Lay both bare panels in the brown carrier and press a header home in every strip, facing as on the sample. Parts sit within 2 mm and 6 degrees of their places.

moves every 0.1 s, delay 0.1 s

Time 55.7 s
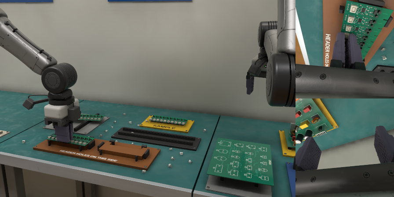C517 R595566467507599510417500555094e573535384 L444594446500600500533500594005e385494462

hold
L500501500
L500500500500500500510
L500500500500500500507
hold
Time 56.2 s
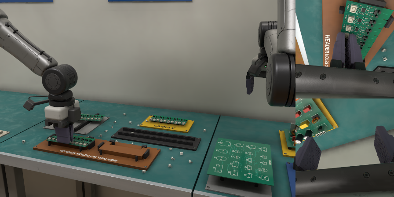C517 R595566467507599510417500555094e572535384 L444595446500600500533500594005e385494462

hold
hold
hold
hold
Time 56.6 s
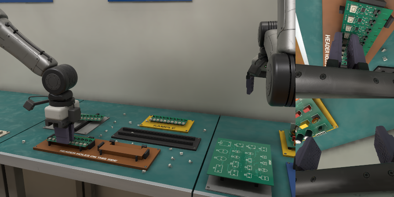C517 R595566467507599510417500555094e572535384 L444595446500600500533500594012e385494462

hold
L500496502
L500493505500499500500
L501492514500498500500
L504494526500497500500
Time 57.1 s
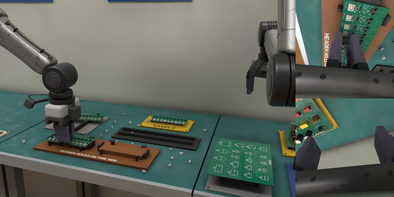C517 R595566467507599510417500555094e573535384 L444593447500600500533500595012e385493463

L506496543500495500500
L508498556499494500500
L508499563499493500500
L509500564500492500500
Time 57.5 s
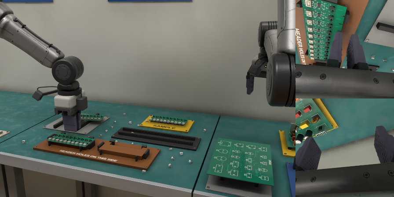C517 R595566467507599510417500555094e573535384 L446591461500600500527500596012e385492471

L508500559500493500500
L507501551500494500500
L505502537500496500500
L503504522500498500500
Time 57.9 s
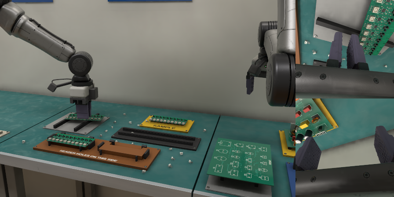C517 R595566467507599510417500555094e573535384 L450591487500600499517501599012e387494481

L501505509500499500500
L500506502
hold
hold
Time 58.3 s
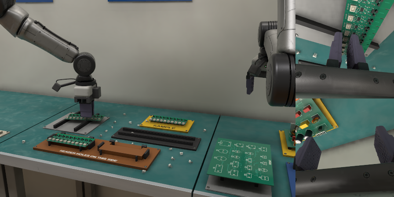C517 R595566467507599510417500555094e573535384 L451594496500600499514501599012e388496483

L500500500
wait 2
L501502500
L501504500501500500500
L501505501
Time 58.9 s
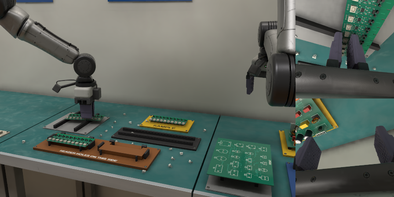C517 R595566467507599510417500555094e573535384 L451594496500600499514501599012e389496483

L501504500
L501503500
L500502500501500500500
hold
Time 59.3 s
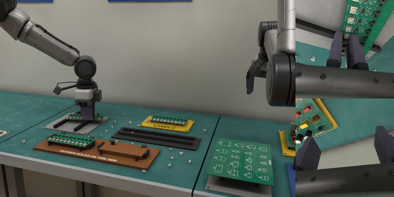C517 R595566467507599510417500555094e572535384 L451596496500600500514500599012e389498482

L500500500
hold
L500500500500500500496
hold
L500500500
L500500500500500500497
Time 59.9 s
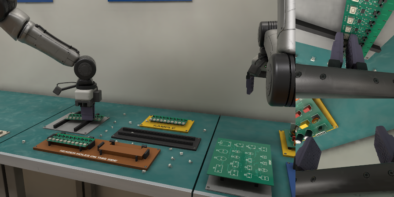C517 R595566467507599510417500555094e572535384 L451596496500600501514499599009e389498482

hold
L500500500500500500497
hold
hold
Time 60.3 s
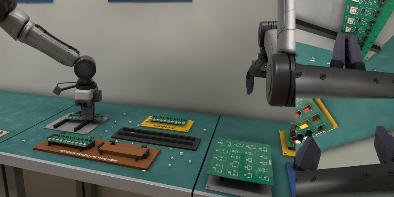C517 R595566467507599510417500555094e573535384 L451596496500600501514499599005e389498482

L500500500500500500504
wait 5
L500497500
L501494499
L503491496
L506490490500501500500
L511491477500502500500
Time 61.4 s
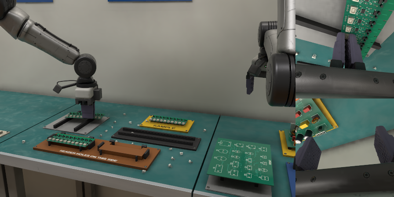C517 R595566467507599510417500555094e572535384 L452594495500600501514499599005e389497482

L518493464500503500500
L524497455500504500500
L527499452499504500500
L527500451499504500500
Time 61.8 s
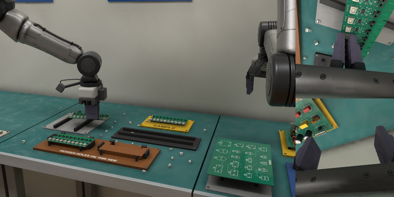C517 R595566467507599510417500555094e572535384 L458591484500600501517499599005e390501476

L526500451500504500500
L526500450500505500500
L527500450500505500500
L527500451500504500500
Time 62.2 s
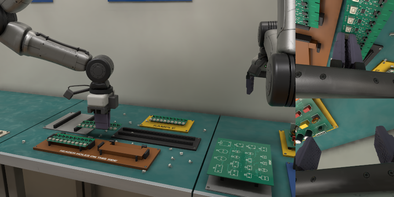C517 R595566467507599510417500555094e572535384 L471591460500600500524500597005e396511463

L526500451500504500500
L523501455499504500500
L521502462499504500500
L514504473500503500500
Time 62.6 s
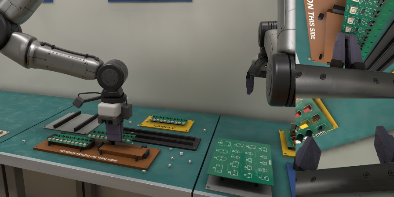C517 R595566467507599510417501555094e573535384 L482591439500600500531500595005e405518448

L509506484
L503506493
L501505499
L500503500
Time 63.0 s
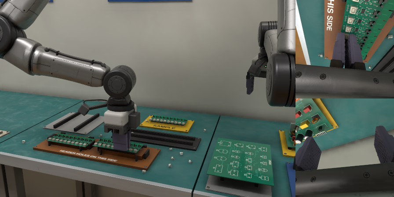C517 R595566467507599510417500555094e572535384 L486593431500600500533500594005e410521443

hold
hold
hold
L501500502
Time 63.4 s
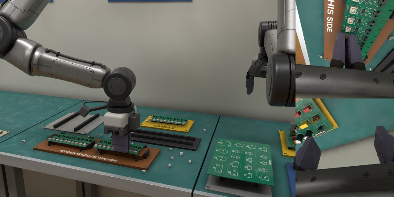C517 R595566467507599510417500555094e573535384 L486594431500600500533500594005e410521443

L501500503500500501500
L501501502
L501502500
L500503500
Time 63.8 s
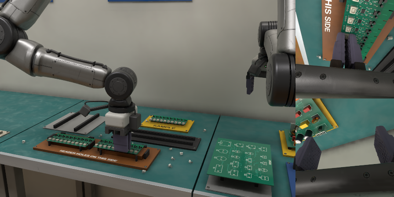C517 R595566467507599510417500555094e573535384 L487594432499600500533500594005e410522443

L500503500
hold
L500503501500500499510
L500503501500500499507
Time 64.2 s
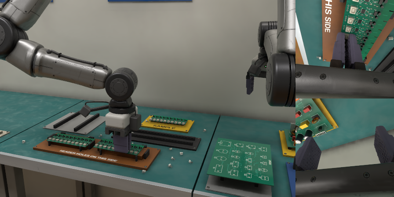C517 R595566467507599510417500555094e573535384 L487594431499600501533500594005e411522443

hold
hold
hold
hold
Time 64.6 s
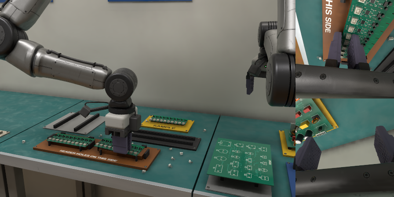C517 R595566467507599510417500555094e573535384 L487595431499600501533500594015e411522443

hold
L500502500
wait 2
L500498501
L500495502499500500540
L500491506499500501540
